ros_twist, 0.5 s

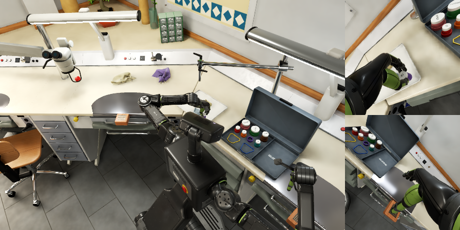R 352 -310 247, 0 0 -100, 95 33 0, 96, tips 15 -12 123, 21 106 124, 4 106 125, -13 107 122, -28 104 102. L 376 374 89, 0 0 -100, -98 -18 0, 20, tips 16 -28 124, 24 -62 125, 5 -65 126, -10 -42 56, -22 -42 51. Base. Camera -346 -494 1235, 33 62 -71, 85 -53 -6

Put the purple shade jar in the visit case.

right_twist: {linear: {x: 0.002, y: 0.000, z: -0.001}, angular: {x: 0.00, y: 0.00, z: 0.00}}
right_gripper: {position: 0.096}
right_thumb: {thumb_x: 0.000, thumb_y: 0.000, thumb_z: 0.000}
right_index: {index_x: 0.000, index_y: 0.000, index_z: 0.000}
right_middle: {middle_x: 0.000, middle_y: 0.000, middle_z: 0.000}
right_ring: {ring_x: 0.000, ring_y: 0.000, ring_z: 0.000}
right_little: {little_x: 0.000, little_y: 0.000, little_z: 0.000}
left_twist: {linear: {x: 0.074, y: -0.162, z: 0.015}, angular: {x: 0.00, y: 0.00, z: -0.03}}
left_gripper: {position: 0.005}
left_thumb: {thumb_x: -0.002, thumb_y: 0.000, thumb_z: 0.000}
left_index: {index_x: 0.000, index_y: 0.002, index_z: -0.001}
left_middle: {middle_x: 0.000, middle_y: 0.002, middle_z: -0.002}
left_ring: {ring_x: -0.002, ring_y: -0.005, ring_z: -0.003}
left_little: {little_x: 0.000, little_y: 0.000, little_z: 0.000}
cmd_vel: {linear: {x: 0.000, y: 0.000}, angular: {z: 0.000}}
